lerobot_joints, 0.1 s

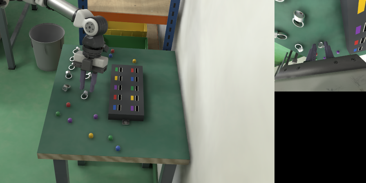R joints -62 96 95 109 65 78 76, 671 -6 829, -18 -33 -93, 88 -48 0, 26. Torso joints 558. Camera 577 -927 1701, 21 69 -69, 97 -22 8
{"j1.pos": -62.4, "j2.pos": 95.9, "j3.pos": 94.5, "j4.pos": 109.0, "j5.pos": 64.5, "j6.pos": 77.8, "j7.pos": 75.8, "grip.pos": 24, "t1.pos": 558.5}

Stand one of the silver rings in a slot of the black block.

{"j1.pos": -62.1, "j2.pos": 96.0, "j3.pos": 96.0, "j4.pos": 109.4, "j5.pos": 64.9, "j6.pos": 76.2, "j7.pos": 75.8, "grip.pos": 24, "t1.pos": 557.8}
